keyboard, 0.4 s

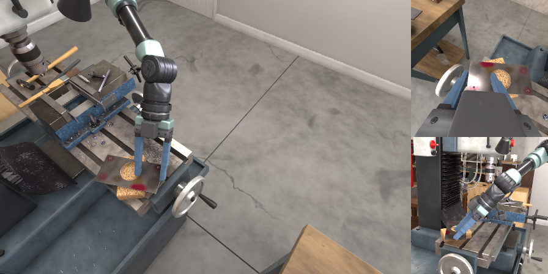R -136 536 273, -14 76 -63, -98 -1 21, 53. Camera 812, 0 82 58, 100 0 0

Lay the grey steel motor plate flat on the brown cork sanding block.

> a1 f1 z15
